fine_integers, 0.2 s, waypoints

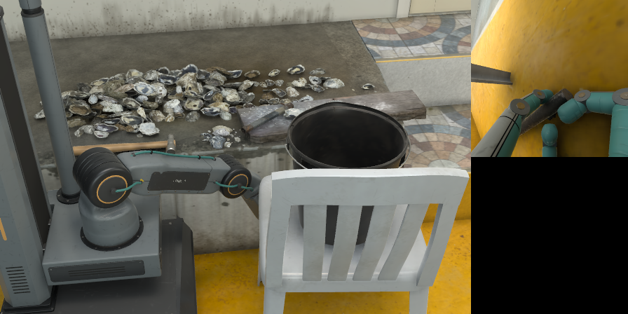R 701 128 12, 67 -47 -58, -47 34 -82, 11, tips 0 -2 148, 16 11 108, -16 10 108. Camera 295 -1275 1526, 6 81 -58, 100 -9 -2
70079,12814,1216,-11275,21891,-11265,1084,0,-232,14763,1587,1063,10792,-1623,957,10818

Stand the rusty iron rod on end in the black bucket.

69554,13145,1064,-11420,22269,-10717,1157,0,226,14562,1611,1063,10953,-1632,905,10818
